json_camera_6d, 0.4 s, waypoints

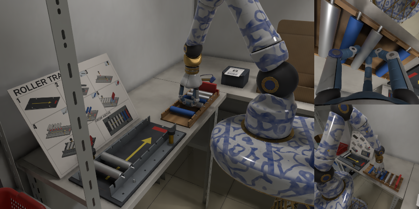R 147 -4 1158, 1 88 47, -52 40 -75, 15, tips 0 -25 146, 7 9 141, -4 9 141. Base. Camera 562, -2 -89 -46
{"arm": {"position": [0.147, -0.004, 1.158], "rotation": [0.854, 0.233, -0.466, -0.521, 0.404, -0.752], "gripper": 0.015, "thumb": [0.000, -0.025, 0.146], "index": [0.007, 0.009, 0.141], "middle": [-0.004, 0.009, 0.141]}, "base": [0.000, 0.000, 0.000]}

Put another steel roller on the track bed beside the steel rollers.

{"arm": {"position": [0.147, -0.010, 1.154], "rotation": [0.854, 0.233, -0.465, -0.520, 0.405, -0.752], "gripper": 0.000, "thumb": [0.000, 0.000, 0.134], "index": [-0.002, -0.006, 0.132], "middle": [0.008, -0.008, 0.131]}, "base": [0.000, 0.000, 0.000]}
